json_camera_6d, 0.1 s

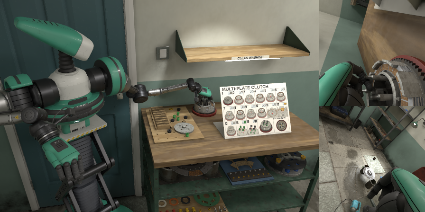R -251 218 740, 10 93 36, 80 14 -58, 5, tips 15 32 125, 16 61 126, 7 43 74, -10 40 66, -21 39 59. L 313 -33 1704, 4 51 86, -100 9 -1, 6, tips 18 -32 106, 18 -61 108, 6 -44 64, -10 -42 58, -22 -41 52. Base. Camera 801, 0 -90 -44
{"right": {"position": [-0.251, 0.218, 0.740], "rotation": [0.591, -0.350, 0.726, 0.800, 0.138, -0.584], "gripper": 0.005, "thumb": [0.015, 0.032, 0.125], "index": [0.016, 0.061, 0.126], "middle": [0.007, 0.043, 0.074], "ring": [-0.010, 0.040, 0.066], "little": [-0.021, 0.039, 0.059]}, "left": {"position": [0.313, -0.033, 1.704], "rotation": [0.082, 0.853, -0.516, -0.996, 0.092, -0.007], "gripper": 0.006, "thumb": [0.018, -0.032, 0.106], "index": [0.018, -0.061, 0.108], "middle": [0.006, -0.044, 0.064], "ring": [-0.010, -0.042, 0.058], "little": [-0.022, -0.041, 0.052]}, "base": [0.000, 0.000, 0.000]}

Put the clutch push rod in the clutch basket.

{"right": {"position": [-0.251, 0.218, 0.740], "rotation": [0.591, -0.350, 0.726, 0.800, 0.138, -0.585], "gripper": 0.005, "thumb": [0.015, 0.033, 0.125], "index": [0.016, 0.061, 0.126], "middle": [0.006, 0.043, 0.074], "ring": [-0.010, 0.040, 0.066], "little": [-0.021, 0.039, 0.059]}, "left": {"position": [0.313, -0.028, 1.707], "rotation": [0.089, 0.844, -0.528, -0.995, 0.095, -0.017], "gripper": 0.000, "thumb": [0.017, -0.033, 0.105], "index": [0.019, -0.056, 0.106], "middle": [0.006, -0.044, 0.064], "ring": [-0.010, -0.043, 0.058], "little": [-0.022, -0.041, 0.052]}, "base": [0.000, 0.000, 0.000]}
